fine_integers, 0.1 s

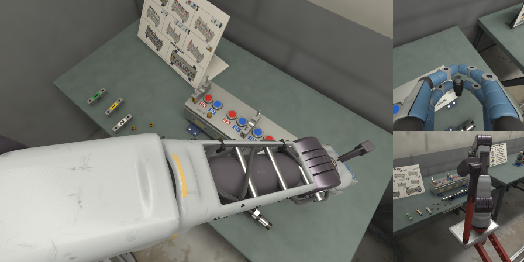R 872 -401 1124, 57 -36 -74, -47 -88 7, 0, tips 19 -7 146, 18 6 146, -18 16 147, -18 -18 147. Base. Camera 558 -249 1639, 32 28 -91, 65 -76 -1
87201,-40076,112370,26535,-6352,9993,0,1870,-734,14568,1842,593,14567,-1842,1604,14658,-1842,-1797,14665,0,0,0

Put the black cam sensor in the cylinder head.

86671,-38514,113112,25360,-6126,11903,46,1871,-565,14492,1842,311,14436,-1842,1102,14486,-1842,-1289,14499,-3,0,0
